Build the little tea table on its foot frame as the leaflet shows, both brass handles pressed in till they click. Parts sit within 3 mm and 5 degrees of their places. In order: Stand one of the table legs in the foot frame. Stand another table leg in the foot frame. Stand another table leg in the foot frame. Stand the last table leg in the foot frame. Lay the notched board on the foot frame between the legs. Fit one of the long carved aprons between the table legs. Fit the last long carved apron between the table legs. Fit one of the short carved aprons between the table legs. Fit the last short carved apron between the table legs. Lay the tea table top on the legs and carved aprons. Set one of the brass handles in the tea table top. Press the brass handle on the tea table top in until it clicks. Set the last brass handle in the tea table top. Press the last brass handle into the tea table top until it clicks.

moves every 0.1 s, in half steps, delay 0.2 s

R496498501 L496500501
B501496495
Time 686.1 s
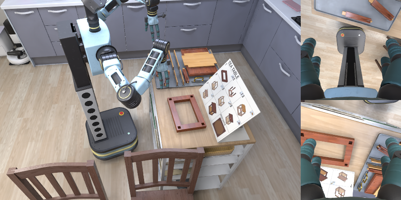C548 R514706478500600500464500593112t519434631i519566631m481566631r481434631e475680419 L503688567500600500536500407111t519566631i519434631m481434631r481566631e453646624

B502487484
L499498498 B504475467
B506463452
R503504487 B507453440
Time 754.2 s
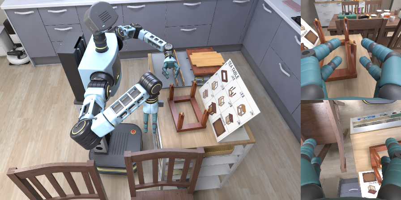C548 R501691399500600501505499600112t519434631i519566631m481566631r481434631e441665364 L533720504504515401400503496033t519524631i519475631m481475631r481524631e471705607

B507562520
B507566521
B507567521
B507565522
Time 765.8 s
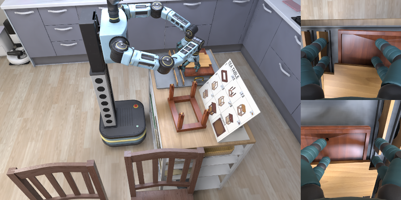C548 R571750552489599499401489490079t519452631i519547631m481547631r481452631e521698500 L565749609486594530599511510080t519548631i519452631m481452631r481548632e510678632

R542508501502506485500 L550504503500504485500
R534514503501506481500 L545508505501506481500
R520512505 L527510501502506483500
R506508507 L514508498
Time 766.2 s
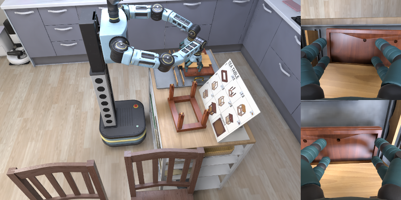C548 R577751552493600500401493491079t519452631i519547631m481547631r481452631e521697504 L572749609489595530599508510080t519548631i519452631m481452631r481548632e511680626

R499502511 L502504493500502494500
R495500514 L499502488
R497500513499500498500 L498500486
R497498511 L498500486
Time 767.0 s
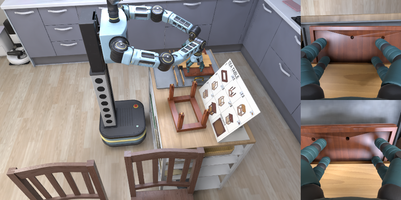C548 R580753554500600499400500493079t519452631i519547631m481547631r481452631e521697505 L577751608498595531600500507080t519548631i519452631m481452631r481548632e511682624

hold
R494494510m500501500 L495494489
R494488510 L495490489r500502500
R494476510502500499500 L497476488
R490460509502502499500 L496462486498504499500
R480440503502508499500m500502500 L496440485498508501500
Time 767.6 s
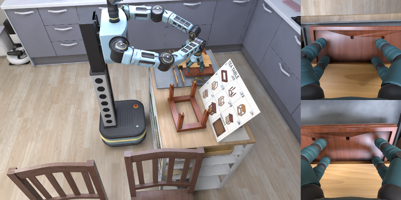C548 R580753554500600499400500493079t519452631i519547631m481548631r481452631e521697505 L577751608498595532600500507080t519548631i519452631m481452631r481547631e511681624

R470422496502516499500 L495424483498516501500
R456404483500526500500m500501500 L498404484500524500500r500499500
R444390477500532500500m500499500 L500390477500532500500
R438380475501536502500e503458448 L501382473500536500500
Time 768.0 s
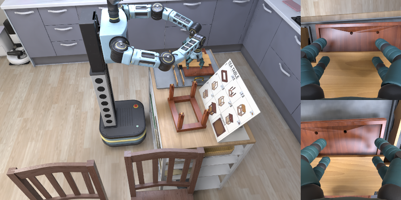C548 R579746555500600500400500496079t519452631i519547631m481549631r481452631e522695502 L577744606499595531600500504080t519548631i519452631m481452631r481549631e511677625

R434378476501538502500e503436448 L500378469500538500500
R434376478501540502500e501414450 L501376467500540500500
R433376481499540502500e496404455 L501376465500540500500e494468479
R433376482499542502500e490396463 L500376463500540500500e488450464
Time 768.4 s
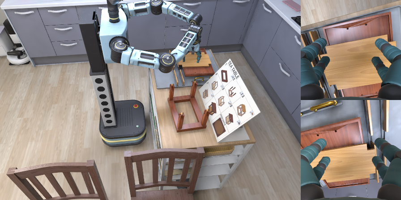C548 R569725551501600500401501517079t519452631i519547631m481548631r481452631e522688492 L578724601505595530599500483080t519548631i519452631m481452631r481548631e510667626

R434376484499542504500e484392469 L500380463500540500500
R430384494501542502500e476392473 L493388467500540500500
R420396503501540502500e473394482 L484398471500540500500
R404420521501540502500e468400490 L465424486500540500500
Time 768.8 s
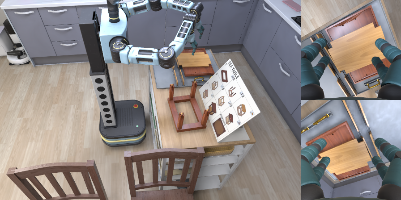C548 R559705548501600500408501539079t519452631i519547631m481548631r481452631e521672485 L579703595512595528592500460080t519548631i519452631m481452631r481548631e508658621

R391446541499540504500e476424502 L451450503500540500500
R387478567501542504500e488448524 L442480524500540500500
R393504588501542502500 L447504541500540500500
R415528609501542502500 L464530559498540501500
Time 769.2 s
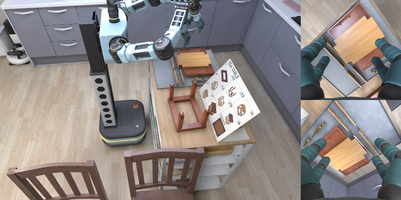C548 R544690550501600500420501560079t519452631i519547631m481548631r481452631e516655482 L575689591519595525580500440080t519548631i519452631m481452631r481548631e505651624

R439542622501540502500 L484546572499538502500
R461550626501536502500 L501552576499536502500
R475550618501532502500 L510550570501532502500
R485540591502526501500 L510540553500524500500
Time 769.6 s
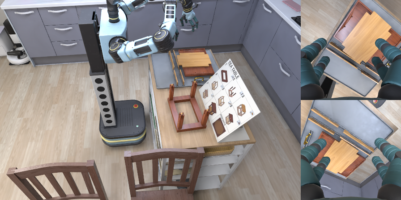C548 R529693566501600500436501577079t519452631i519547631m481548631r481452631e516651492 L568692599524595520563500423080t519548631i519452631m481452631r481548631e501650641

R489528561502518499500 L507526535500516500500
R494516533 L502514516
R497506511502504499500 L499504504500504500500
R499502502
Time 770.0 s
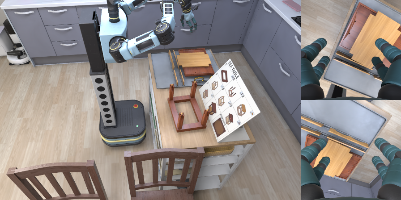C548 R526700582500600499448501586079t519452631i519547631m481548631r481452631e518652508 L570699609526595516551500414080t519548631i519452631m481452631r481548631e499654651

hold
hold
hold
hold
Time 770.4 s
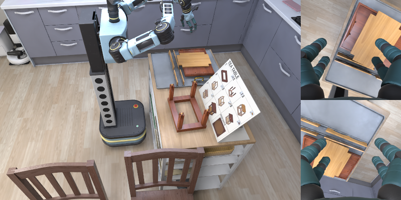C548 R526701585500600500451500587079t519452631i519547631m481548631r481452631e518652509 L571700610527595515549500413080t519548631i519452631m481452631r481548631e498655652

hold
L499498498
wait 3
R506506492500492500500 L499508498498492501500
R519516485500482500500 L500520500496484501500
R544532472500464500500 L504542501492468502500
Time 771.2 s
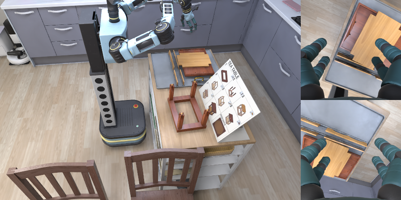C548 R526701585500600500451500587079t519452631i519547631m481548631r481452631e518652509 L571700610527595515549500413080t519548631i519452631m481452631r481548631e498655652

R568548459500448500500 L509562502489452505500
R589566445500430500500 L513584501483434507500
R603576436501416498500 L515596502482422509500
R612582431501410498500 L515604502484416508500
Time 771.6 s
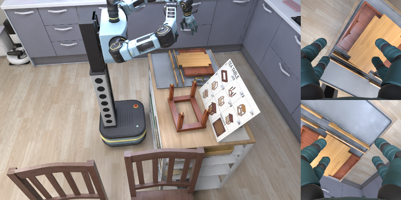C548 R532706582500600500437500577079t519452631i519547631m481548631r481452631e519656506 L572705610523596515562497421080t519548631i519452631m481452631r481548631e500657651

R614584429501408498500 L514606505486416508500
R615586428499414498500 L513606503489416507500
R614586429499422498500 L512604505492420508500
R612586431499440496500 L509594504494434508500
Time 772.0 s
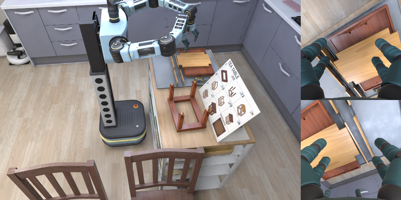C548 R553721570499600501405499532079t519452631i519547631m481548631r481452631e522665500 L575725611510599513593496464080t519548631i519452631m481452631r481548631e504666646

R607584435499456496500 L507580502495450505500
R589578445 L502556501499468502500
R567568457499488498500 L500536500
R542550472 L498518501500494500500
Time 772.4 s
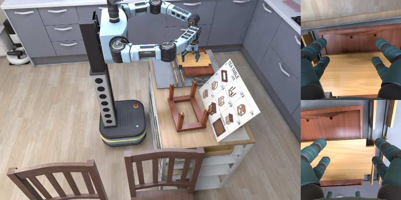C548 R572735558499600500400499498079t519452631i519547631m481548631r481452631e523674499 L577741612500599511600500501080t519548631i519452631m481452631r481548631e508675640

R521534486
hold
hold
R498500501
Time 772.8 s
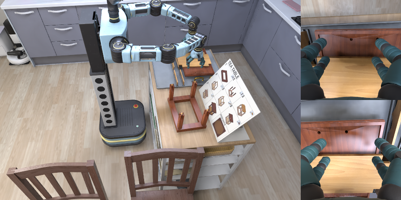C548 R580744554499600500400499494079t519452631i519547631m481548631r481452631e523680502 L577744612499599511600500506080t519548631i519452631m481452631r481548631e508677639

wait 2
R498506501 L496504501
R498512501 L496512499
R498522501 L496522499
R496528501501500498500 L496528499
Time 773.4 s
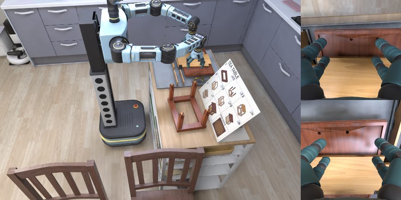C548 R580745554500600500400500495079t519452631i519547631m481548631r481452631e523680502 L577745612499599511600500505080t519548631i519452631m481452631r481548631e508677639

R496530501 L496530501
R496530501 L496528501
R496522501 L498522499
R497514503 L497516495
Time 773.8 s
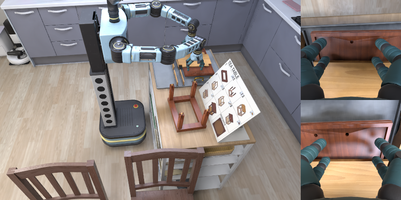C548 R580750554501600501400501495079t519452631i519547631m481548631r481452631e523682503 L577749612499599511600500505080t519548631i519452631m481452631r481548631e509680638

R498506507 L497508490
R497502511 L496502486
R497500513 L496498486
R497500513 L496498486
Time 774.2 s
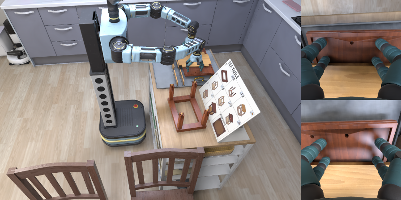C548 R580752555501600501400501495079t519452631i519547631m481548631r481452631e523684503 L577752611499599511600500505080t519548631i519452631m481452631r481548631e509681637

R495498512500500500500 L497498488498500499500
L497498488
hold
hold
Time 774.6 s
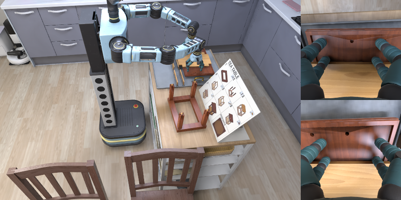C548 R580753556501600500400501495079t519452631i519547631m481548631r481452631e523684505 L577752610500599512600500506080t519548631i519452631m481452631r481548631e509681636

R494496510 L497494488
R496492509 L497490488
R496482509 L497482488
R494474510 L497474488
R494470510 L495470489
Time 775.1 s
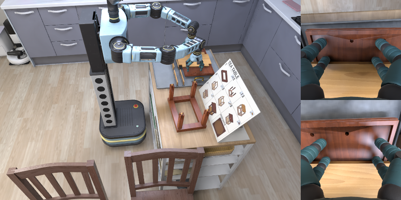C548 R580752556501600500400501495079t519452631i519547631m481548631r481452631e523684505 L577752610500599511600500506080t519548631i519452631m481452631r481548631e509681637

R494474510 L495474489
R494482510 L495482489
hold
R494494510 L497494488
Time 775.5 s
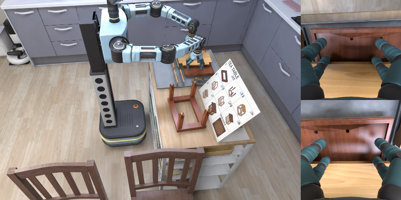C548 R580748556501600500400501495079t519452631i519547631m481548631r481452631e523682505 L577748610500599511600500506080t519548631i519452631m481452631r481548631e509679638

Rm500500501
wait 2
R494492510 L497492488
R494486510 L497486488
R492474510502502499500 L497474490500502500500
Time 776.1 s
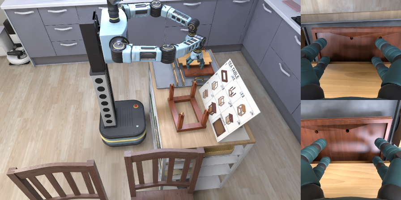C548 R580748556501600500400501495079t519452631i519547631m481548632r481452631e523682504 L577747610500599511600500506080t519548631i519452631m481452631r481548631e509679638

R487462512502504499500m500500499 L496464491498504501500
R471450516502512499500 L495452495498512501500
R454442521502520499500 L494444500498522501500
R433436528502532499500 L493436504498532501500
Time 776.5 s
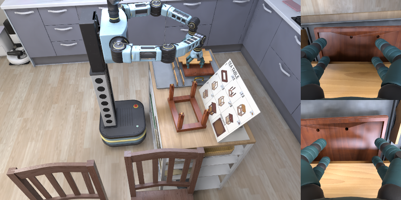C548 R579744556501600499400501496079t519452631i519547631m481548632r481452631e523680504 L577744610500599511600500504080t519548631i519452631m481452631r481548631e509678638

R418434534502540499500 L491434506498540501500
R409432539502546501500 L491432504498548501500
R406432543502550501500 L490434503498550501500
R407432547502550501500 L489434499498552501500
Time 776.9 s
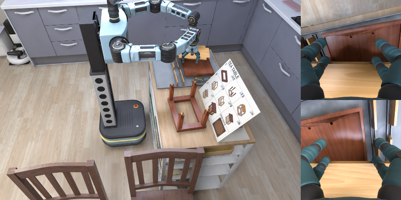C548 R569735559501600499401501514079t519452631i519547631m481548631r481452631e523675498 L576734613501599511599500486080t519548631i519452631m481452631r481548631e507673641

R408432551502550501500e494456510 L489434497498550501500r500500501
R410432553502550501500e494456518 L488434493498552501500e492468508
R413432554502552501500 L487434489498552501500
R416432557502552499500 L484434486498552501500
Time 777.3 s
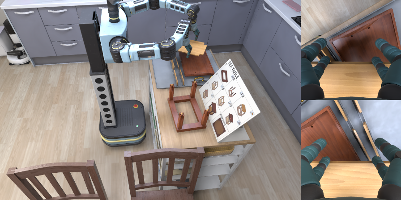C548 R554724565501600499409501542079t519452631i519547631m481548631r481452631e522668495 L576723615505599510591500459080t519548631i519452631m481452631r481548631e505668645

R420432558502552499500 L483434484498550501500r500500499
R425432559502550499500 L480434480498550501500
R429432560502550499500 L478434479499550502500
R437438558502548499500 L476438479499548502500
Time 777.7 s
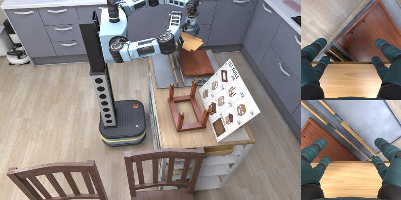C548 R539713574500600499425501566079t519452631i519547631m481548631r481452631e521661499 L575713615508599508575499434080t519548631i519452631m481452631r481548632e504663647

R445444552502542499500 L477446477499542502500
R461456541502532499500 L478458481498532501500
R477468529502522499500 L483470482500522500500
R492482517502514499500
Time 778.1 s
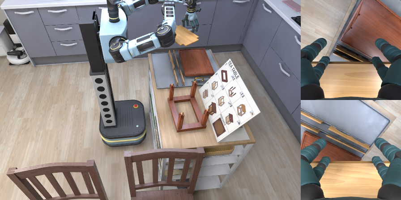C548 R528704582500600499445501583079t519452631i519547631m481548631r481452631e519655506 L573703613509599506556500417080t519548631i519452631m481452631r481548631e502659648

L489492489499506502500m500501501r500501500
hold
L489496490499502502500
Lm500501500
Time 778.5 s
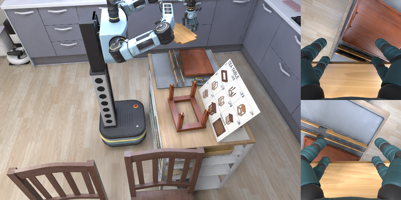C548 R525701585499600499451501587079t519452631i519547631m481548631r481452631e518652510 L572701612510599505550500413080t519548631i519452631m481452631r481548631e502658648

hold
B499497499
Lm500500499r500500499 B496487498
L489498489 B491473496
B486460494
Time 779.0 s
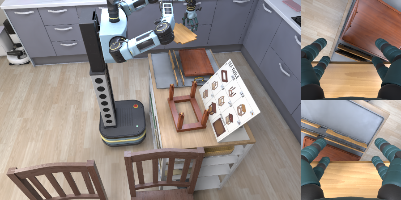C548 R525701585499600499451501587079t519452631i519547631m481548631r481452631e518652509 L572700612509599505549500413080t519548631i519452631m481452632r481548631e502658647

B482451492
B480444492
R505496503r500501500 B480442492
B481444492
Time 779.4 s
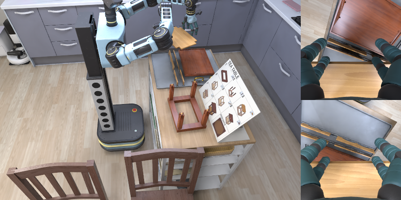C548 R522701568499600499453500588079t519452631i519547631m481548631r481452631e513652491 L570701594509599505548500412080t519548631i519452631m481452631r481548631e500658630

Lr500501500 B483451492
B486460493
Lr500501501 B490472495
B495486498
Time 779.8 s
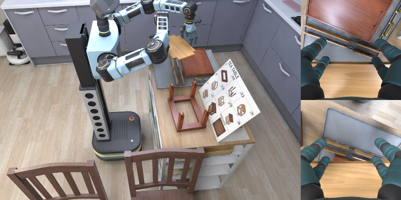C548 R516701541499600499455500589079t519452631i519547631m481548631r481452631e506652466 L564700566510599505546500411080t519548631i519452631m481452631r481548631e496658605

B501492495
Rm500501500 B506485484
B511471470
Rm500501501 B516457458
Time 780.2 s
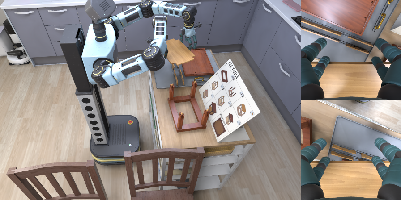C548 R514701531499600499456500590079t519452631i519547631m481548631r481452631e503653457 L563700556510599505544500410080t519548631i519452631m481452631r481548632e495658596

Lm500500501 B519447449
Lr500501499 B520442444
B519443444
Lm500501500 B518448449
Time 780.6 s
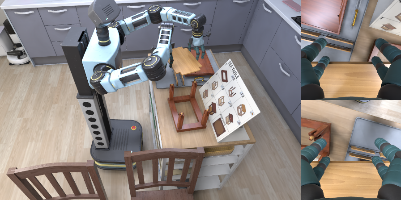C548 R523701505499600499466500594079t519452631i519547631m481548632r481452631e503653431 L574701524510599503534499406080t519548631i519452631m481452631r481548632e510658570

Rm500501499 B515457457
B511469468
B506483482
hold
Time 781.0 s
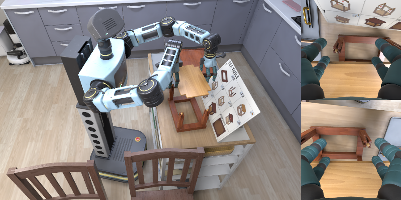C548 R529701467499600500481500598079t519452631i519547631m481548632r481452631e498652398 L582700477511599502519500402080t519548631i519452631m481452632r481548631e526658535

hold
Lm500500499
hold
hold
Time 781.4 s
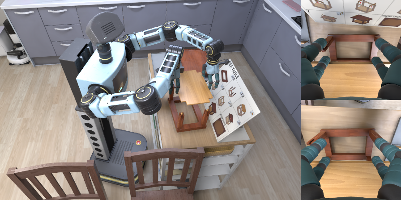C548 R529701459499600500484500599079t519452631i519547631m481548631r481452631e496652392 L582700468511599502516500401080t519548631i519452631m481452632r481548631e529658527

hold
hold
hold
hold
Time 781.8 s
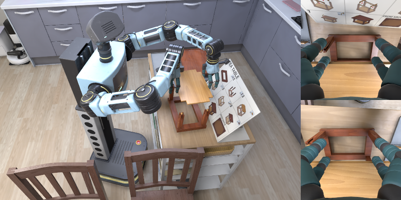C548 R529701460499600500484500599079t519452631i519547631m481548631r481452631e496652392 L583700469511599502516500401080t519548631i519452631m481452631r481548631e529658527

Rm500501499
hold
hold
R508498498505500497500r500501501 L486498493504500501500m500501501
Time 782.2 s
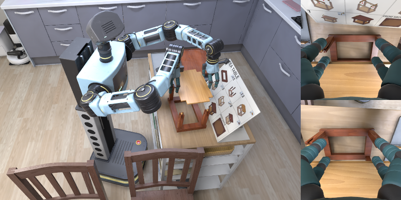C548 R529701460499600499484500599079t519452631i519547631m481548631r481452631e496652392 L583700469511599501516500401080t519548631i519452631m481452631r481548631e529658527

R506500498509502496500m500501500 L486496493508500500500r500501500
R505502497517502495500 L487494491516502498500
R505506497525502493500r500501500 L486494487524502498500
R505510495535502493500 L486494485534502495500
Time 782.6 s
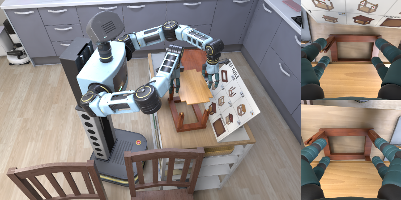C548 R529701460499600501484499599079t519452631i519547631m481548631r481452632e496653391 L583700469511599504516502401080t519548631i519452631m481452631r481548631e529658526

R505514495541502491500 L485496483538502496500
R505518495539502492500 L485500483538502496500
R505522497535502493500 L486508485532502496500
R506524498526502495500m500501500 L487516489524502496500
